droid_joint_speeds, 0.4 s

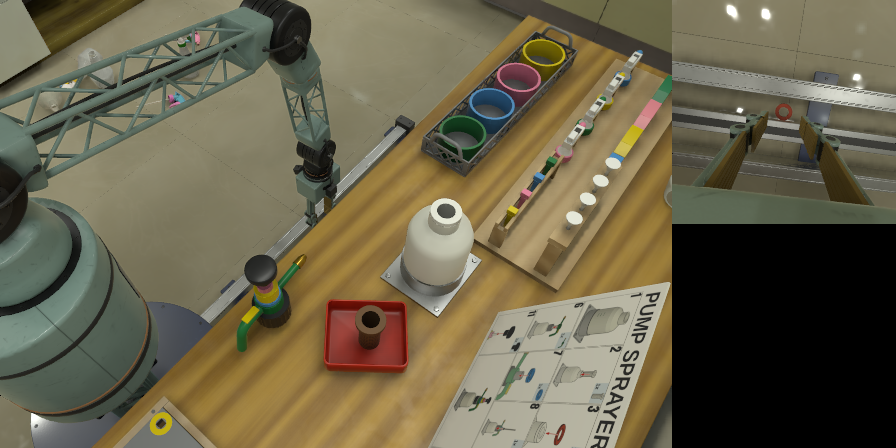R joints -3 99 74 -1 8 -86, 769 37 111, 0 0 -100, 100 -1 0, 64. Torso joints 24. Base. Camera 21 -668 1597, 42 36 -83, 63 -78 -2

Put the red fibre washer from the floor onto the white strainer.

[0.00, 0.22, -0.30, 0.01, 0.08, -0.01, 0.64, 0.000, 0.000, 0.000, 0.000]
